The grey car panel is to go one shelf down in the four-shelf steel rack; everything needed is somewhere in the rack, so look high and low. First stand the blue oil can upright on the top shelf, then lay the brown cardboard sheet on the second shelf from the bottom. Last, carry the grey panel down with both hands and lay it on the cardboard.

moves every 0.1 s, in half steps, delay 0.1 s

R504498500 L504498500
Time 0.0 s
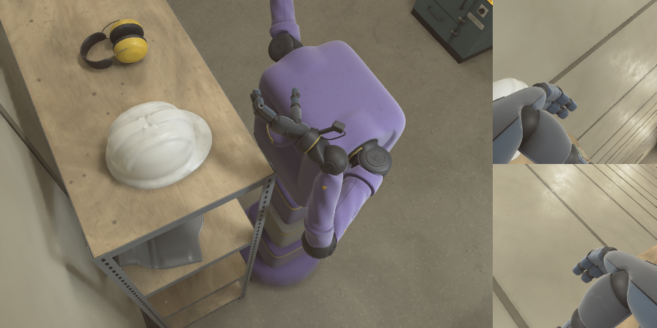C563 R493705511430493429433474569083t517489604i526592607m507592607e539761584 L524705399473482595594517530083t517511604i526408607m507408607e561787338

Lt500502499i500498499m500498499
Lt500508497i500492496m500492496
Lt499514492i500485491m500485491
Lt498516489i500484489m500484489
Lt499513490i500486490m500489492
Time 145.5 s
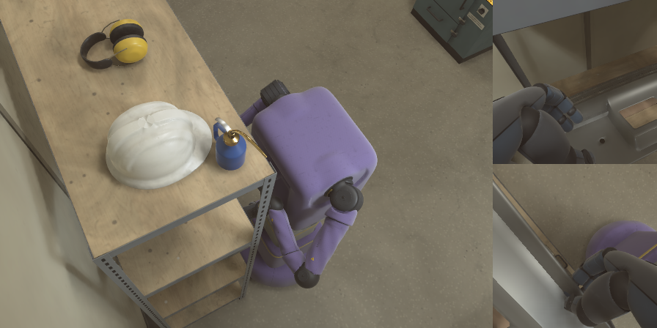C563 R478999513436552444546585526000t516538604i526550607m507550607e548921555 L518932419496587549586478546037t517486606i526434607m507434607e571893339

R497524499498500501500t506523488i500471478m500481489
R491510493
R485502491t506527483i500474484m500484492
R483502490499500498500
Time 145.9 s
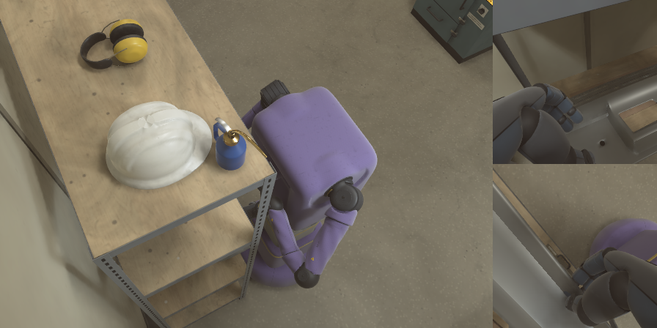C563 R478999513434550443544586525000t515539603i526550608m507550608e546923552 L518932419496587549586478546037t517486606i526434607m507434607e571893339

R485504489
R485502489497498499500i500473482m500483491
R483500490
R484500492t506523485i500472481m500482490
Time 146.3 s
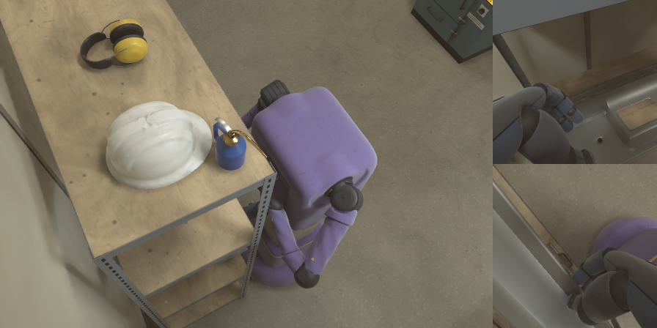C563 R474999511435549442544587524000t515542602i526552608m507552609e542924549 L518932419496587549586478546037t517486606i526434607m507434607e571893339

R485502489498500501500
R485504489
R484502492
R481502490498500501500
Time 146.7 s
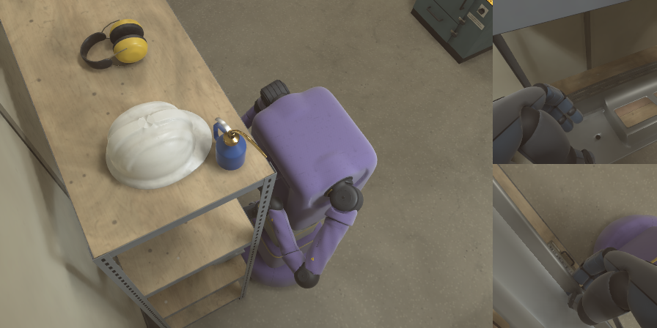C563 R471999509435549442543587524000t515543602i526552609m507552609e538926546 L518932419496587549586478546037t517486606i526434607m507434607e571893339

R483504490
R485504489
R485506491498500501500
R486510493
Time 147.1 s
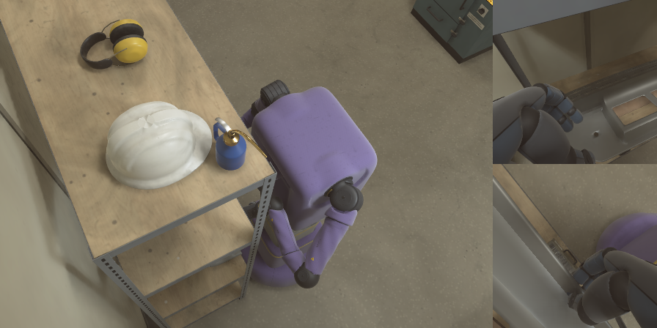C563 R468999508434548442542587524000t515543602i526552609m507552609e535927543 L518932419496587549586478546037t517486606i526434607m507434607e571893339

R491512495497498499500
R493512494497498499500
R494512496498500501500
R494512496
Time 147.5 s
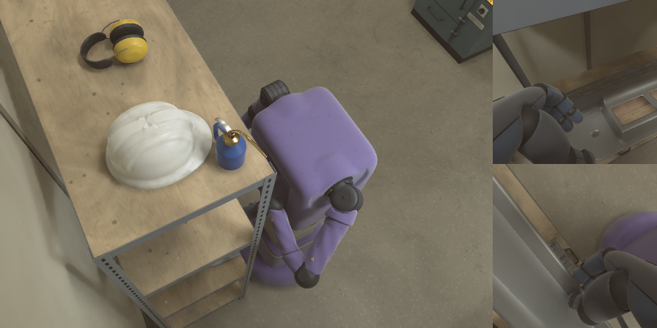C563 R466999507434546441541588523000t515543601i526553609m507553609e531928539 L518932419496587549586478546037t517486606i526434607m507434607e571893339

R497512497
Rt507524485i500473483m500483491
hold
hold
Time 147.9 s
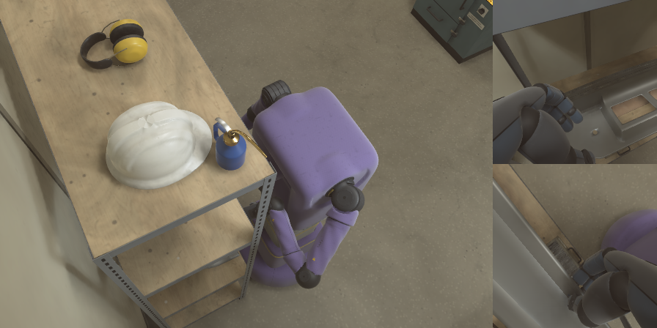C563 R466999507433545441540589523000t514541602i526550608m507550608e529928537 L518932418496587550586478546037t517486606i526434607m507434607e571893339

R498508494t504514494i500486493m500492496
Rt500501500i500501500m500501500
Rt500498500i500502500m500502500
Rt500496500i500504500m500504500
Rt502489501i500509499m500510499
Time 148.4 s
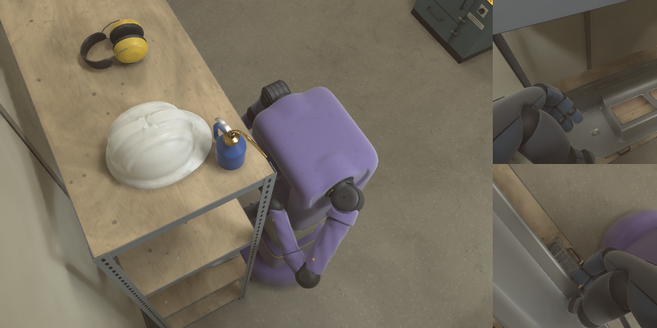C563 R466999507433545441540589523000t513538603i526552608m507552608e529928537 L518932418496587550586478546037t517486606i526434607m507434607e571893339

Rt504479503i500512499m500513499
Rt506475503i500509499m500509499
Rt507475503i500504499m500504499
Rt507481501
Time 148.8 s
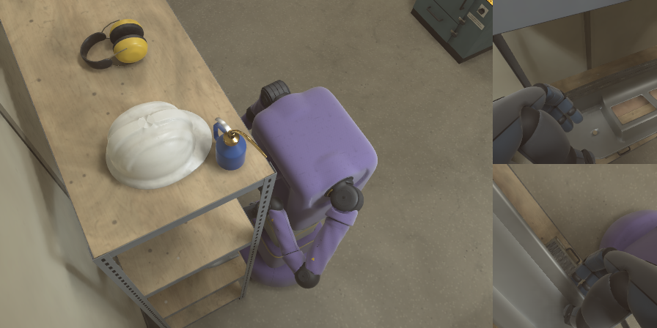C563 R465999507434546441541588523024t514523604i526563607m507563607e529928537 L518932418496587549586478546037t517486606i526434607m507434607e571893339

hold
R514498507t503496500
R526494517502502499500t499505501
R538490525504502498500t497510501
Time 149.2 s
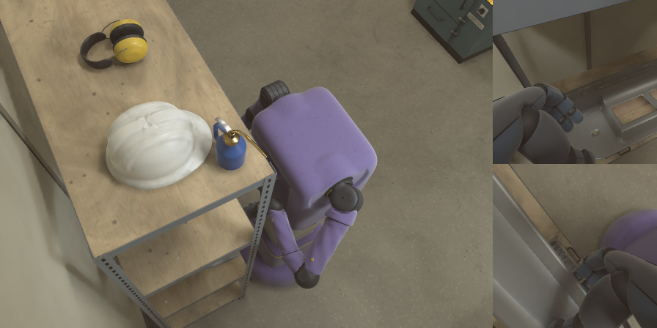C563 R465999506434546441541588523042t520506605i526563607m507563607e529928537 L518932418496587550586478546037t517486606i526434607m507434607e571893339

R542484528504504498500t496511500
R537474528507504495500
R526460522510506492500
R503454514511510491500t500502500
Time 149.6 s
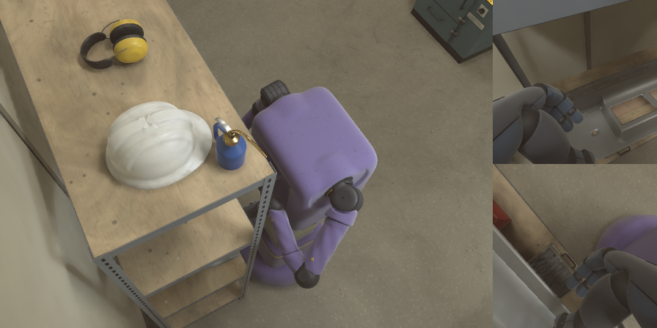C563 R473999512433549444543587525032t517516606i526563607m507563607e537926544 L518932419496587550586478546037t517486606i526434607m507434607e571893339

R483458505513510488500
R465468495513510488500 L502498499
R453484487510508492500
R453496480506506493500
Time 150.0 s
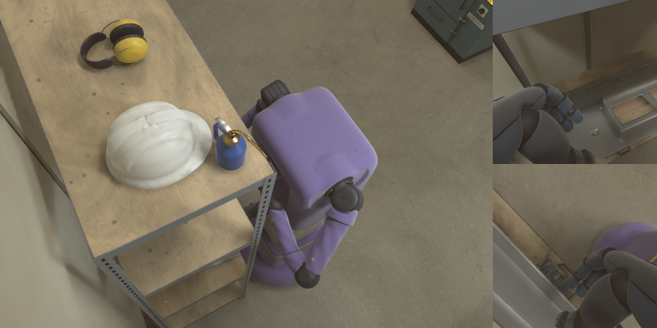C563 R470999514434559454552580529030t517517606i526563607m507563607e540926546 L518932418496587550586478546037t517486606i526434607m507434607e571893339

R456498481507504495500
R466498486505504496500
R476498488
R480498489500500500500
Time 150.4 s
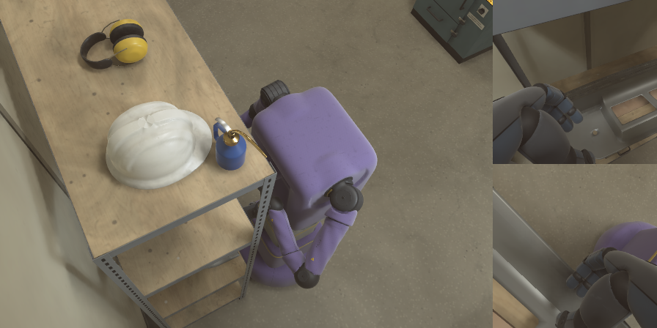C563 R460999510435564459556577531030t517517606i526563607m507563607e532928540 L518932418496587549586478546037t517486606i526434607m507434607e571893339

R483498490
R483498490
R483498490
R479496485
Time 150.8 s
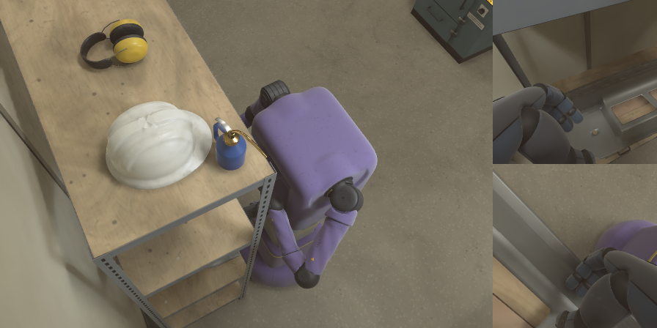C563 R457999508436565459557576531030t517517606i526563606m507563606e528928537 L518932418496587549586478546037t517486606i526434607m507434607e571893339

R471496482
R468498481
R468498481i500499501
R470498480
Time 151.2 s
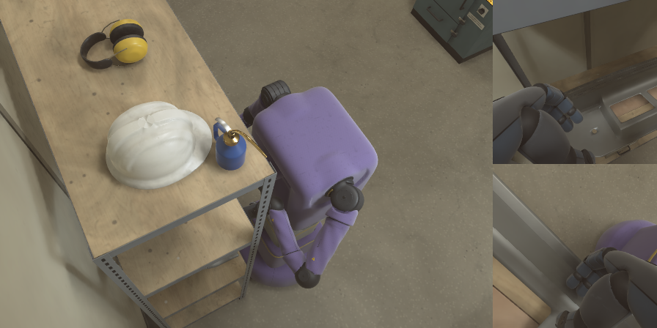C563 R453999507436566460558575532031t517517606i526564606m507564606e524928534 L518932418496587550586478546037t517486606i526434607m507434607e571893339

R471498477
R471498477
R471498477
R470498480
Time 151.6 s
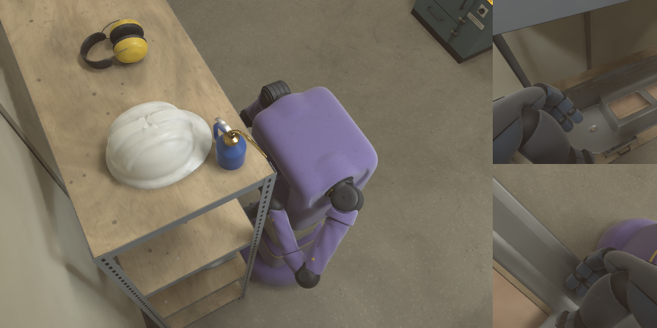C563 R449999505436566460558575532030t517517606i526563606m507563606e520928531 L518932418496587549586478546037t517486606i526434607m507434607e571893339

R470498480
R475496482
hold
R492498490i500499501
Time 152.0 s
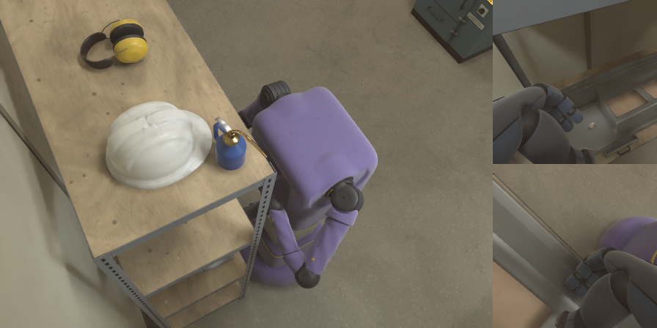C563 R445999503436566460558575532030t517517606i526563606m507563606e516927528 L518932418496587549586478546037t517486606i526434607m507434607e571893339

hold
hold
R512484504t500488500i500513501m500512500e522504512
R529470514t500485500i500519500m500515500
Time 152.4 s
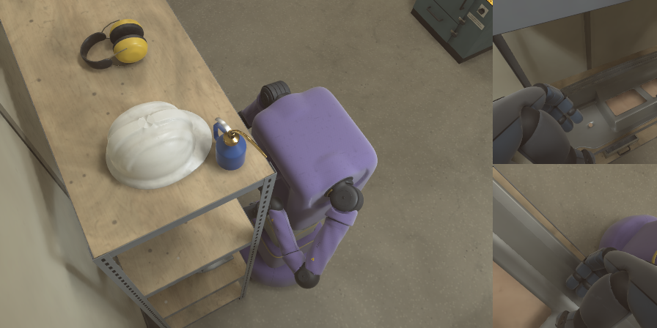C563 R444999502436565460557576531030t517517606i526563607m507563607e516927527 L518932418496587549586478546037t517486606i526434607m507434607e571893339

R550456527i500515500
R557444533499498498500i500507500
R558436537498496496500i500501500
R558432537500496496500
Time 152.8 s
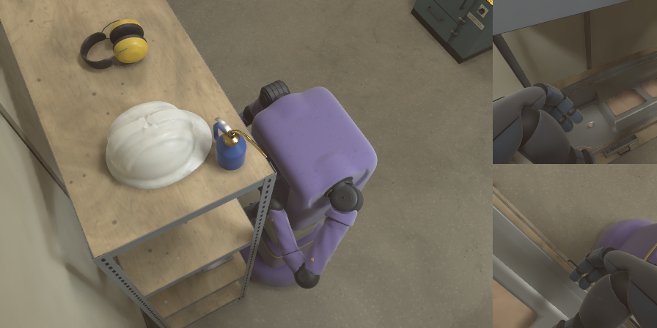C563 R453999506436565459557576531059t517504606i526578607m507578607e527927539 L518932418496587550586478546037t517486606i526434607m507434607e571893339

R557430535500496494500
R556428536499494492500e545468564
R553430535499494492500
R551434531500496494500
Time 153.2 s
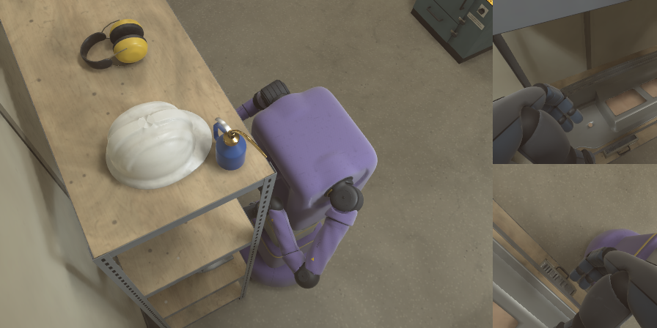C563 R465995514441568457560573533060t517502606i526578607m507578607e538921554 L518932419496587550586478546037t517486606i526434607m507434607e571893339

R544444528498496494500
R534456521498496496500
R520474511
hold
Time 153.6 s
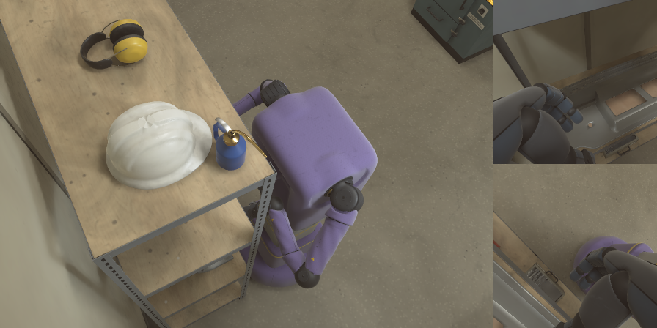C563 R474983520445570455562571534060t517502606i526578607m507578607e545913564 L518932419496587550586478546037t517486606i526434607m507434607e571893339

hold
hold
hold
hold
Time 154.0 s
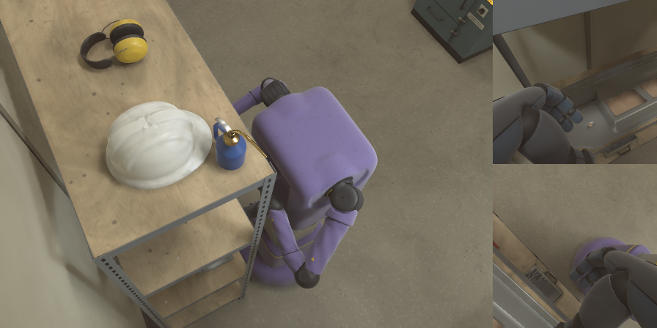C563 R475982521445570454562571534060t517502606i526578607m507578607e545913565 L518932418496587549586478546037t517486606i526434607m507434607e571893339

hold
hold
hold
hold
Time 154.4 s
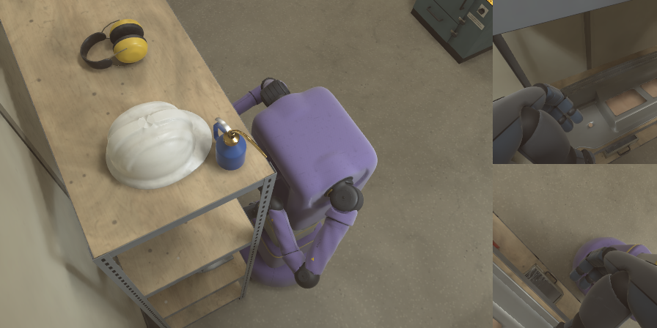C563 R475982521445570454562571534060t517502606i526578607m507578607e545913565 L518932418496587549586478546037t517486606i526434607m507434607e571893339

done
